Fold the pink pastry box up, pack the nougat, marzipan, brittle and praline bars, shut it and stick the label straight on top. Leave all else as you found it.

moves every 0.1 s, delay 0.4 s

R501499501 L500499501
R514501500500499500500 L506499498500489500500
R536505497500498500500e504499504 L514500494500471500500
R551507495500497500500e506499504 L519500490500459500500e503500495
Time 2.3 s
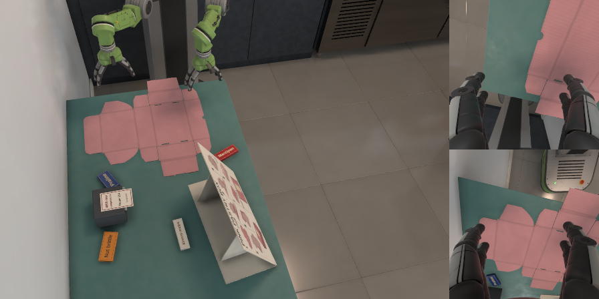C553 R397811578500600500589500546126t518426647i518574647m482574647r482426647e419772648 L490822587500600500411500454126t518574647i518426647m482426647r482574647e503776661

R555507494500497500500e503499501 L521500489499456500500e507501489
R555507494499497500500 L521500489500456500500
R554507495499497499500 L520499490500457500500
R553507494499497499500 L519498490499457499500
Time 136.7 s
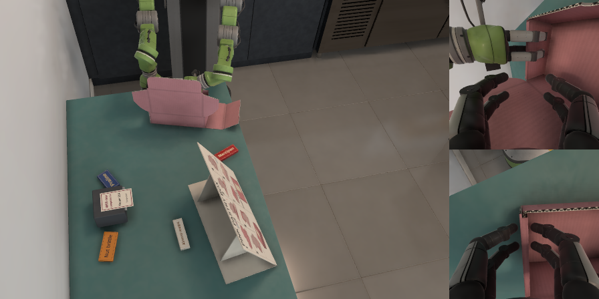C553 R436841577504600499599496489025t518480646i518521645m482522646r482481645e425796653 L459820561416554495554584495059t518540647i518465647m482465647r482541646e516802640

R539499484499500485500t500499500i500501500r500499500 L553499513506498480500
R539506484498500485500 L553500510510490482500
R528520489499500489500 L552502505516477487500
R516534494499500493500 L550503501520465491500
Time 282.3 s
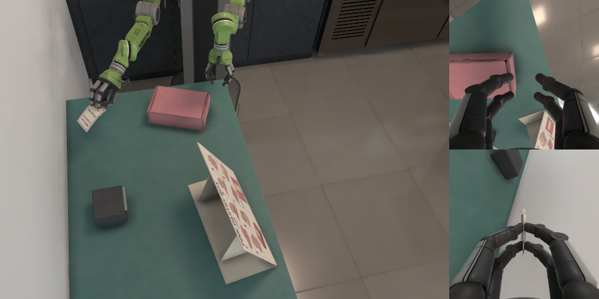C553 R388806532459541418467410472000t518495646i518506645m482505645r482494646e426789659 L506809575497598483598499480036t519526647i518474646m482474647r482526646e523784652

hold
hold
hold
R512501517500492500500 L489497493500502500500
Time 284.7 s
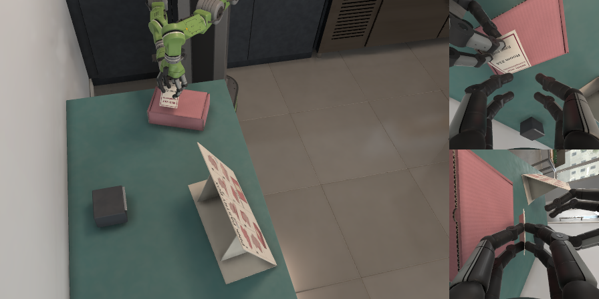C553 R457812572522544413493412454000t518495645i518506646m482506645r482495646e432802702 L458803552493599489584500446036t519526647i518474646m482474647r482526646e496760627

R501506501500499500500 L499510501
R502512501 L497520502
R502514500t500514492i501483492m500488496r501520488 L496525502
R502514501 L497524502
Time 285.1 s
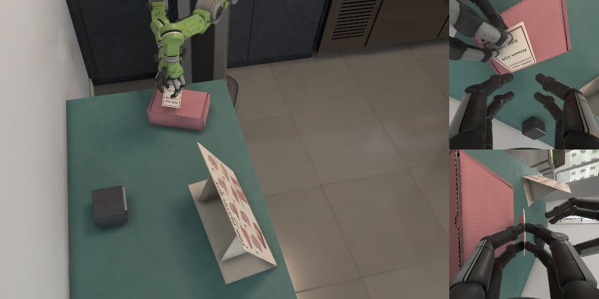C553 R457812572522544413493412454000t518495645i518506646m482506645r482495646e432802702 L458803552492599488584500445036t519526647i518474646m482474647r482526646e495759627

R502514506503499500500 L499522502
R501514510507499499500 L500519503500500500500
R501513509509500499500 L500518503501500499500
R501512507509500499500 L500517503
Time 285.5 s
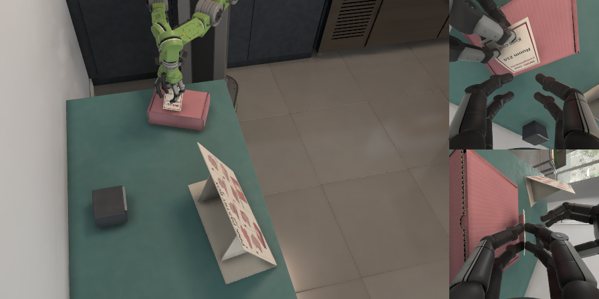C553 R458818572523544413493412454000t518495645i518506646m482506646r482495646e432803702 L456812552492599488584500446036t519526647i518474646m482474647r482526646e495763627

R501511504510500499500 L501517503501500500500
R500509502510500499500 L501516503501500500500e500507499
R501504501506500500500 L501509502
R501501501
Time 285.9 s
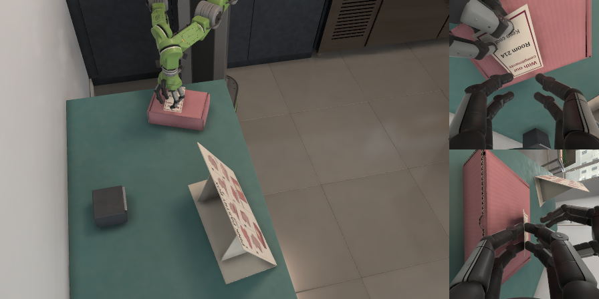C553 R459824575524552418492417445000t518495645i518506646m482507646r482495646e432803703 L456821552493599490584500446036t519526647i518474646m482474647r482526646e495766628

hold
hold
Ri501483492m501487494
hold
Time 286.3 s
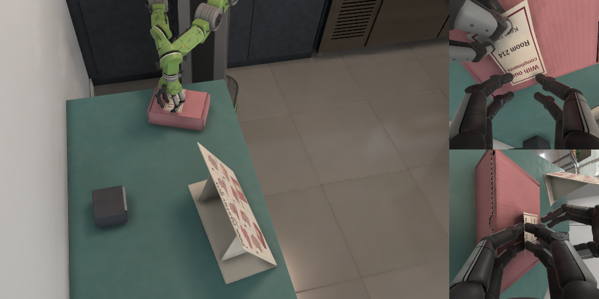C553 R459827576525560424491423436000t518495645i518506646m482507646r482496646e432802700 L456827553493599491584501446036t519526647i518474646m482474647r482526646e495769628

hold
R501500501 L502499501
hold
hold
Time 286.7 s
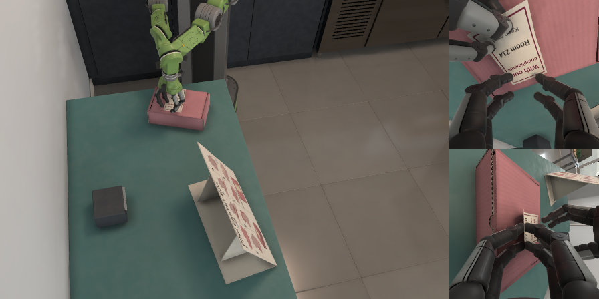C553 R459827576525560424491423436000t518495645i518506646m482507646r482496646e432802699 L456826553493599491584500446036t519526647i518474646m482474647r482526646e495769628

hold
R500500502 L501503502
R499500503 L501507502
R499499503 L501508501
L500507501
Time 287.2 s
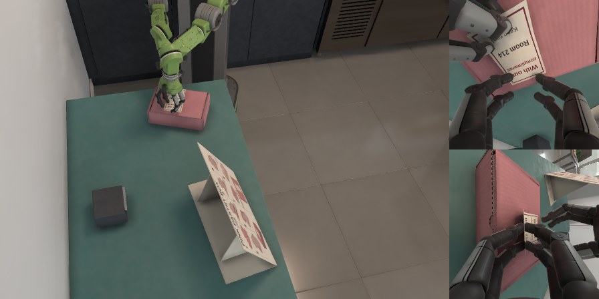C553 R459827576525560424492423436000t518495645i518506646m482507646r482496645e432802699 L456826553493599491584500446036t519526647i518474646m482474647r482526646e495769628

L500508502
L501510502
L502513502
L501515502
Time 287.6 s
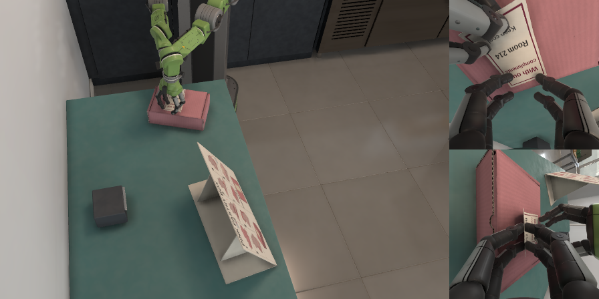C553 R459828577525560424492423436000t518495645i518506646m482507646r482496645e432802700 L457829553493599491584501446036t519526647i518474646m482474647r482526646e495770628

Lt499503501i500500501
Ri501483491m501486494r501519489 L500514502501500500500
hold
Lt499503502
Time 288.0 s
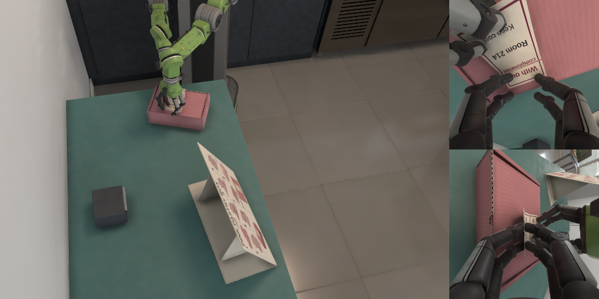C553 R459828577525560424492423436000t518495645i518506646m482507646r482496645e432802700 L457831553493599490584500446034t519524646i518474646m482474647r482526646e495770628

Rt500511494i501487493m501489495r501514492 Lt499507502i500496502m500497500r500503500
R500500501t500504498i500495498m500496498r500505497
Rt500499500i500501500m500501500r500499500 Lt499508502i500495502
Rt500498500i500501500m500501500r500499500 Lt499509502
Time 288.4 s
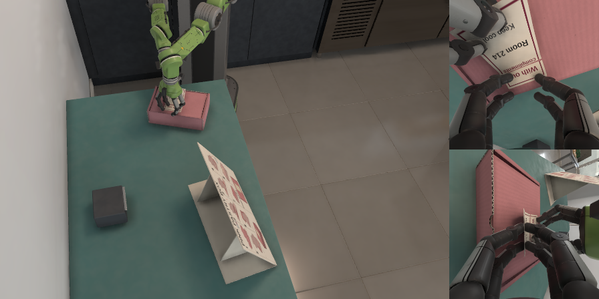C553 R459828577524560424492423437000t518495645i518506646m482507646r482496645e432802700 L456831553494599491584500446035t519524646i518474646m482474647r482526646e494768627

Rt500498500i500502500m500502500r500498500 Lt499509502i500493502
Rt500498500i500503500m500503500r500498500 Lt498510503i500492503
Rt500495500i500506500m500506500r500493500
Rt500487500i500511501m500511500r500486500 Lt498511503i500491503
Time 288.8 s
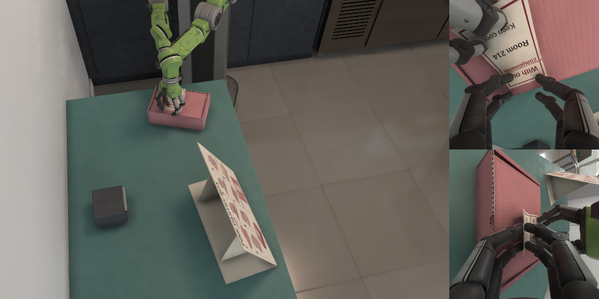C553 R459828577524560424492423437000t518494646i518507646m482508646r482494646e432802700 L456831553495599491584500446035t519525646i518475646m482472647r482529646e494768627

Rt500482499i500512500m500512500r500482499 Lt499511503i500490503
Rt500483499i500510500r500483498 Lt499512503i500489503
Rt500488499i500506500r500487498
Lt499513503i500488503
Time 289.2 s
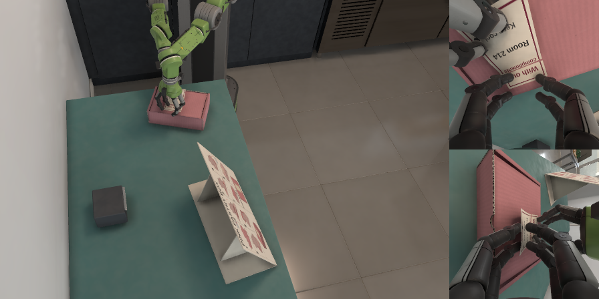C553 R459828577525560424492423437006t518489646i518511646m482512646r482489647e432802700 L456831553495599491584500446035t518526646i518475646m482471647r482529646e494768627

Rt501502500i500495499m500495499r500501500 Lt499514503
Rt501511498i500487496m500487496r500510498 Li500487503
Rt500517496i500480493m500480493r500519494 L502514502t499514503i500486503
Rr500517494 Lt499515503i500486503
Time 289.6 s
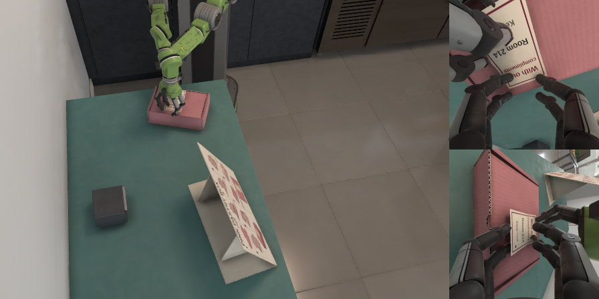C553 R458827576524559423492423437035t518472646i518522646m482522646r482477645e432802699 L456831553495599491584500446036t518526646i518474646m482471647r482529646e494768627

Rt500497503i500511504m500512504r500492503 Li500485503
R499499501t500492504i500517506m500518506r500484505 Lt500515502
R499498501m500518505r500481505
R500498500m500508501r500487502 Li500485502
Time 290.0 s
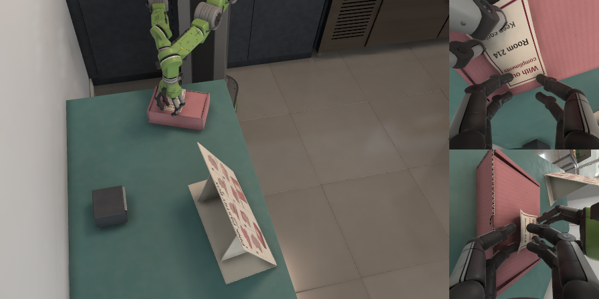C553 R459828577525560424492423437009t519483643i518508642m482508642r482488643e432802700 L456831553495599491584500446038t518527646i518474646m482471647r482529646e494768627

Rm500502500
R500499500 Lt500501500i500499500m500504499r500496499
R500499502 Lt500494499i500509498m500509498r500491498
R496498510r500497500 Lt500488497i500516496m500515496r500485496
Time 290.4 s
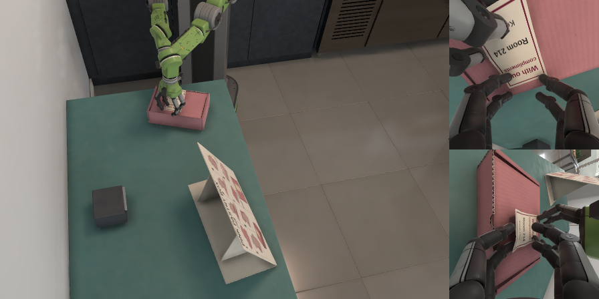C553 R458827577525560424492423437028t518478646i518521646m482522646r482476647e432802700 L456831552494599491584500446044t518532647i518472647m482471647r482529646e494768627

R491497519501500500500 Lt500485496i500522494m500517494r500483495
R489497524502500500500r500499499 Lt500490498i500515497m500510497r500489497
R487497524503501500500r500499499 L500509503t500502503i500501501m500500501r500500501
R478494517505501502500r500502499 L501504503t500508505i500492504m500492503r500507503
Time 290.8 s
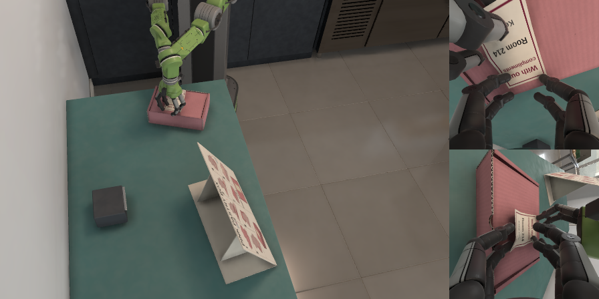C553 R458826578525560424492423437029t518477646i518523647m482523646r482473648e432802700 L456831552494599491584500446044t518531646i518471646m482477645r482524645e494768627

R468493508507501505500r500504499 L501499503t500510505i500489504m500490503r500510503
R464493501507502503500 L501496501t500510504i500489504m500491502r500509502
R464493498507503500500 L502492500i500491503m500493502r500507502
R464492497506504498500 L502489501t500509502i500491502m500492502r500508502
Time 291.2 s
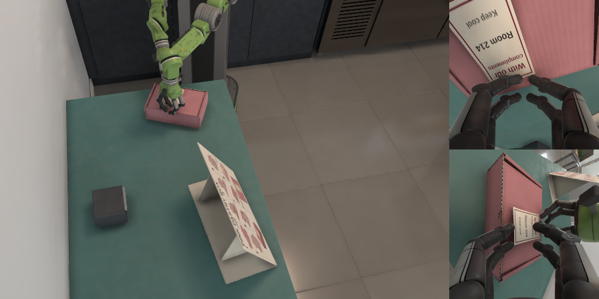C553 R453825587524562426491425434029t518477646i518523647m482523646r482473647e431801708 L456832553494599491584500446010t518514641i518489641m482487643r482513643e494769627

R463490497506504497500 L501487503500499500500t500505501i500493501r500507501
R462491493508504499500 L502487510501492500500
R461493487511505501500 L504489517502484499500m500498500
R461493484512506502500 L505495521503481499500
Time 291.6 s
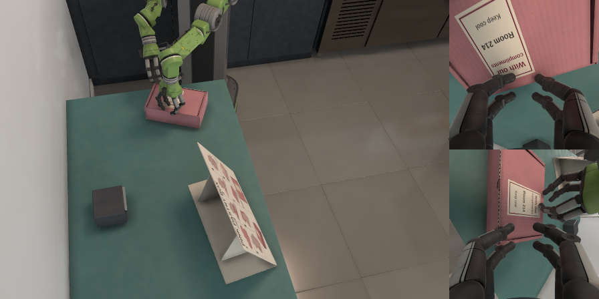C553 R437822588521570432491432427029t518477646i518523647m482523646r482476646e430799706 L457830553494599491584500446032t518525646i518477646m482477646r482523646e494769628

R461492484512505502500 L506498522505480499500m500499500
R461493485512505502500 L506501523506481498500
R464493486511505502500 L506502522506482498500
R478495492507503501500 L504502515504489499500
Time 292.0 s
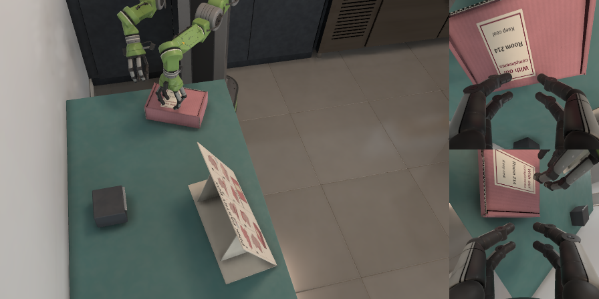C553 R420819584518578440484442420029t518477646i518523647m482523646r482476646e427794696 L458825557496600492591500459041t518529647i518472646m482472647r482529646e495770630

R493497499
R500499502500501501500
hold
hold
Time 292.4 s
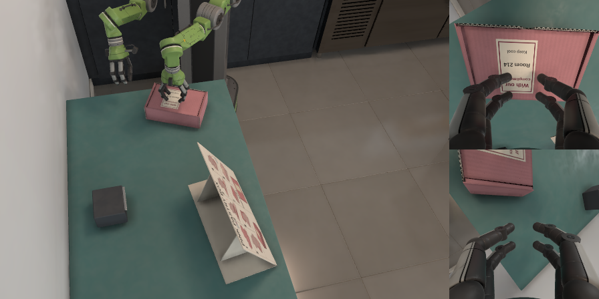C553 R404817579514587453479456413029t518477646i518523647m482523646r482476646e420786679 L460826566499600498599500485042t518529647i518471646m482472646r482529646e496773635

L494507508500503500500
L488514514500505500500
L491516511500504500500
L498514504
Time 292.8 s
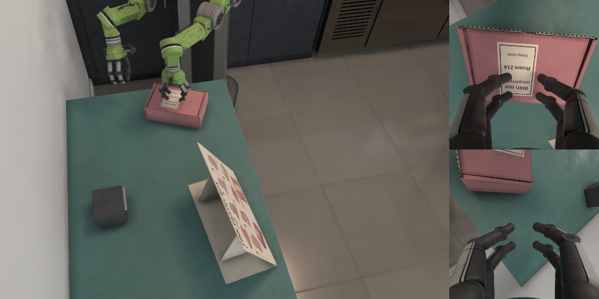C553 R403817579513588454479457412029t518477646i518523647m482523646r482476646e419785678 L460826567500600499599500486042t518529647i518471646m482472646r482529646e496773635

L501513502
Re500499498 L502512502e500508499
L502513502r500499501
L502511502
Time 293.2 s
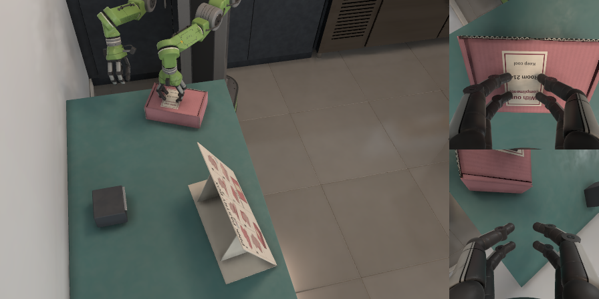C553 R403817579513588454479457412029t518477646i518523647m482523646r482476646e419785678 L457831570500600499598500481042t518529647i518471646m482472646r482529646e495776638

L502502502m500499501
L502492504
L503490514m500499501
L505493523
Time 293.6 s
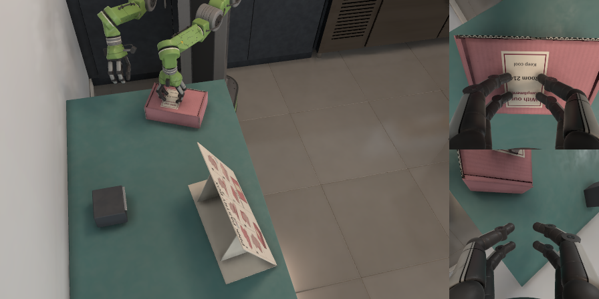C553 R403817579513588453479457412029t518477646i518523647m482523646r482476646e419784678 L457832570499600498598501481042t518529646i518471646m482472646r482529646e495778638

L505503520
L502510508
L501514501m500501500
L501514499
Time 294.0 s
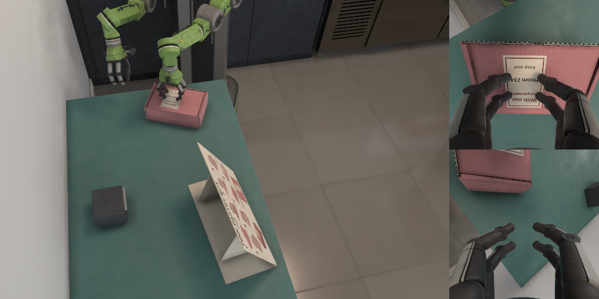C553 R403818578513588454479457412029t518477646i518523647m482523646r482476646e419784678 L457830573499600499598500481042t518529647i518471646m482471647r482529647e496778640

L502514501
L502512501
L502501501
L502490501m500499501
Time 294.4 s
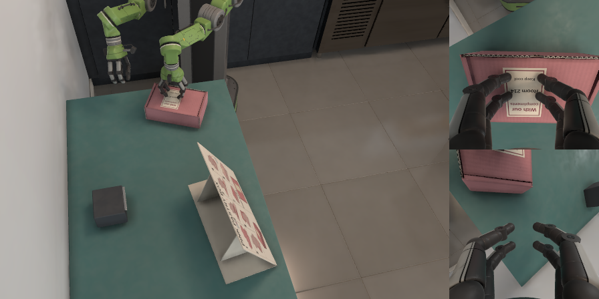C553 R403817579513588454479457412029t518477646i518523647m482523646r482476646e419784678 L458832577499600498598501481042t518529647i518471646m482472646r482529646e497781643

R501499500 L502488501
hold
hold
hold
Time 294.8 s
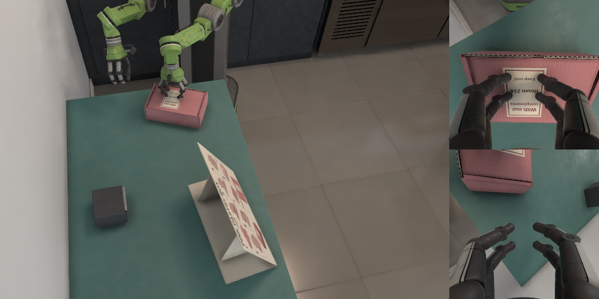C553 R403817579513588454479457412029t518477646i518523647m482523646r482476646e419784677 L458832577499600499598500481042t518529647i518471646m482471647r482529647e497781643

L500499498t500497500i500503500m500504500r500497500
L500499494t500491500i500508500m500509500r500491500
L500498493t500488500i500512500m500513500r500488500
L500498494t500488500i500512500m500513500r500488500
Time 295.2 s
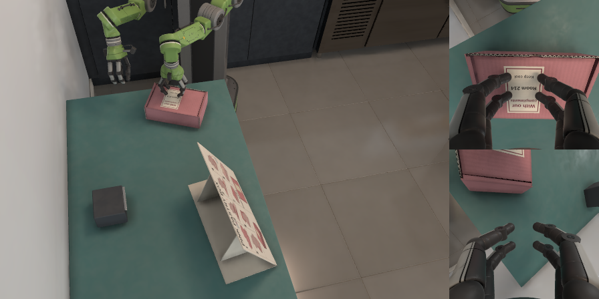C553 R403817579513588454479457412029t518477646i518523647m482523646r482476646e419784678 L458829577500600499598500481042t518529647i518471646m482471647r482529647e497779643

L500497495t500495500i500511500m500506500r500494500
L500498495t500495500i500505500m500506499r500494500
L499498494t500499499i500501499m500503499r500498499
L499500495t500494498i500505498m500509497r500492497
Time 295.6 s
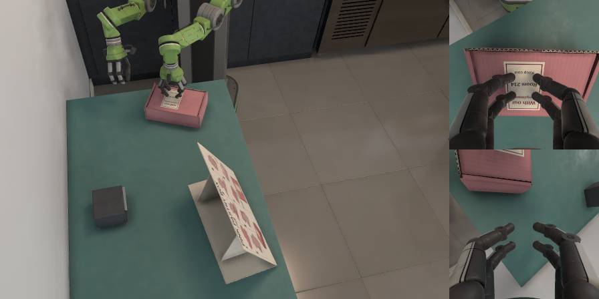C553 R403817578513588454479457412029t518477646i518523647m482523646r482476646e419784678 L458829574500600499598500481024t518519647i518479647m482480647r482520647e496778641

L500505497t500498500i500502500m500502500r500498500
L501512500t500496499i500506498m500505498r500494498
L501514501t500493498i500511496m500510496r500489496
L501514501t500501501i500499501m500498501r500502501
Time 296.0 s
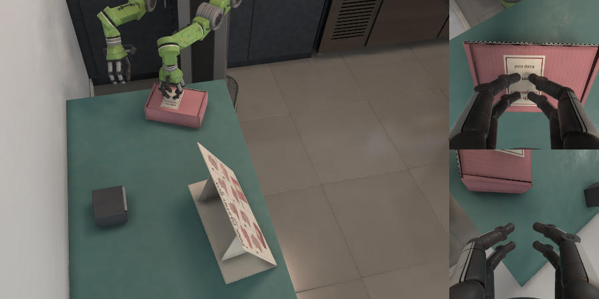C553 R403817579513588454479457412029t518477646i518523647m482523646r482476646e419784678 L457828571500600499598500481012t518514646i518486646m482487646r482513646e495776639

L501510502
L501507503t500506503m500493503
L501496502t500506503i500495502m500493503r500506503
L502485502t500507503i500495502m500493503r500506503
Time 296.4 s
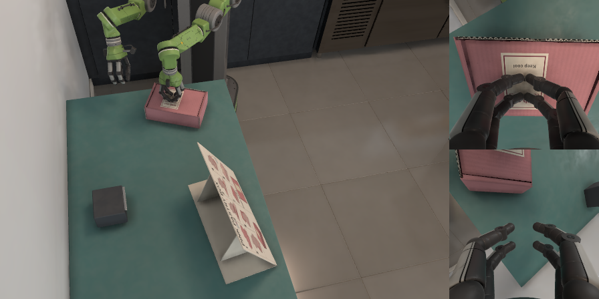C553 R403817579513588454479457412029t518477646i518523647m482523646r482476646e419784678 L457832570500600499598500481000t518508644i518494644m482494644r482506644e495777638

L501484501t500503501
L501490502t500499499i500499500m500499500r500501500
Lm500501499r500499499
L501499502i500501500m500502499
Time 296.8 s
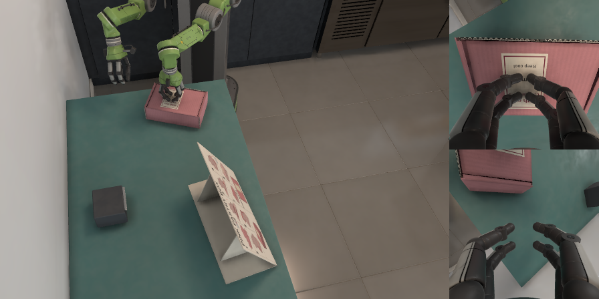C553 R403817578513588454479457412029t518477646i518523647m482523646r482476646e419784678 L457831571500600499598500481008t518512647i518489646m482488646r482511646e495777638

L502497501t500502500i500498500m500498500r500502500
L508480500t500508500i500492500m500492500r500508500e503495500
L517462501498500500500t500513500i500486500m500487500r500514500e507493499
L531460502496500501500t500515500i500484500m500484500r500516500
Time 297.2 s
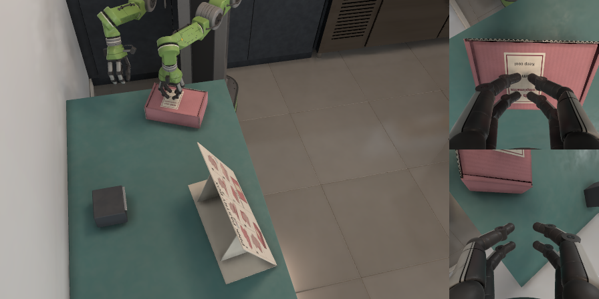C553 R403817579513588454479457412029t518477646i518523647m482523646r482476646e419784678 L457827571499600499598500481010t518513647i518487647m482487647r482513647e495775638

L544469502496500501500
L550474502496500501500t500506500m500493500
L552474501495500500500
L551475501495500500500
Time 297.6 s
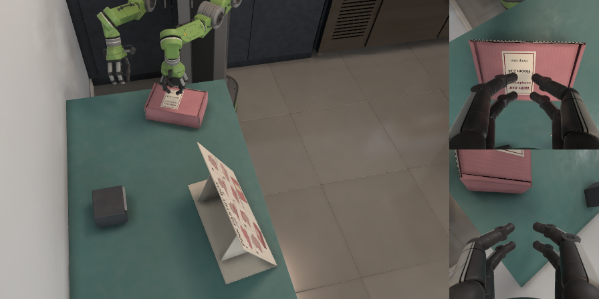C553 R403817578513588454479457412029t518477646i518523647m482523646r482476646e419784678 L461817571499600497598500480028t518522647i518479647m482479647r482521647e497774639

L547477501496500500500
L530485501498500500500
L511494501
Le501488505
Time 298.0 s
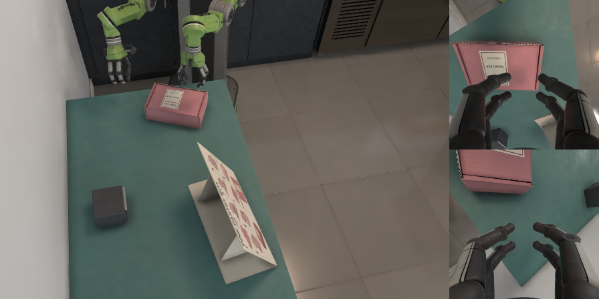C553 R403817579513588454479457412029t518477646i518523647m482523646r482476646e419784678 L482806570497599489598501481045t518530647i518470647m482469647r482530647e507774643

Le500489505
Re500501499 Le501491504
hold
hold
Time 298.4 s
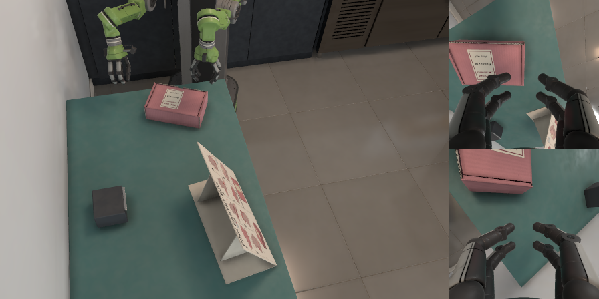C553 R404817579513588454479457412029t518477646i518523647m482523646r482476646e419784678 L493801570496599486598501480045t518531647i518470647m482469647r482530647e514773645

hold
hold
hold
hold
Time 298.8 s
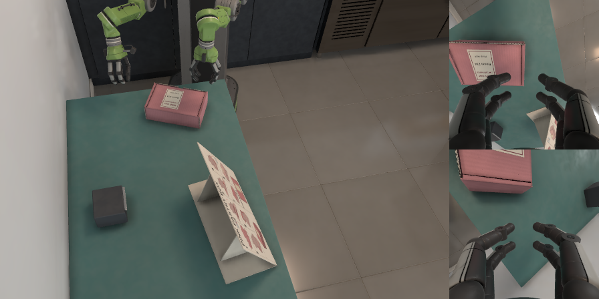C553 R403817579513588454479457412029t518477646i518523647m482523646r482476646e419784678 L492801570497599486598500480045t518531647i518470647m482469647r482530647e514770646

hold
hold
hold
hold
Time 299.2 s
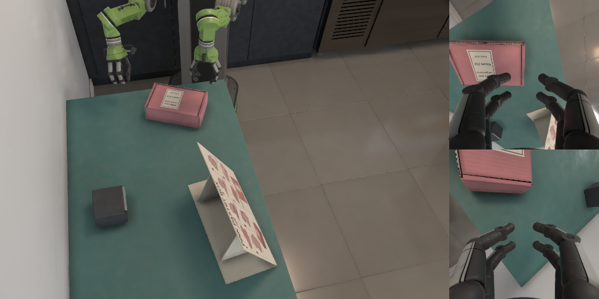C553 R403817579513588454479457412029t518477646i518523647m482523646r482476646e419784678 L492801570497599486598500480045t518531647i518470647m482469647r482530647e514770646

hold
hold
hold
hold
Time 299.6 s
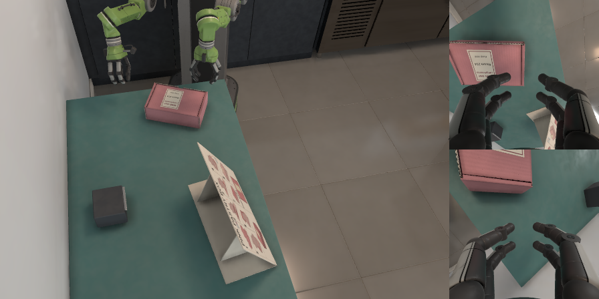C553 R403817579513588454479457412029t518477646i518523647m482523646r482476646e419784678 L492801570497599486598500480045t518531647i518470647m482469647r482530647e514770646

done
